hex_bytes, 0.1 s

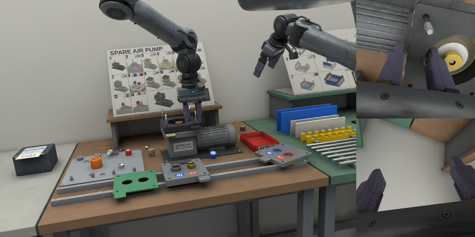R 346 133 1237, -22 79 56, -75 23 -62, 94. L 31 278 1062, 0 100 -1, -98 0 -17, 34. Base. Camera 1268, -2 24 97, 100 9 0

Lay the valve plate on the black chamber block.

8008008008008008000008018007C080080081D7E7800800800
